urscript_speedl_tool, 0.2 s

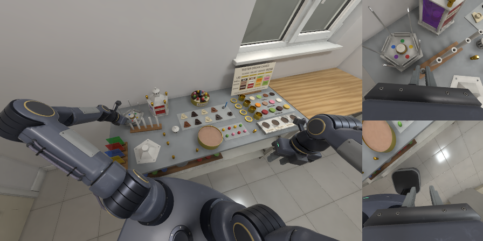R 379 474 171, 0 100 0, 97 0 -24, 35. L -367 668 519, 24 86 44, 87 0 -49, 13. Base. Head 14 52. Camera 787, 0 79 62, 100 0 0

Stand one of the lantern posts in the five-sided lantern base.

speedl(in_tool([0.002, -0.002, 0.000, 0.00, 0.00, 0.00]), a=5) # right
rq_move(173) # right
speedl(in_tool([0.031, -0.002, -0.051, 0.00, 0.00, 0.00]), a=5) # left
rq_move(232) # left
set_base([0.000, 0.000, 0.00])
set_head([0.00, 0.00])
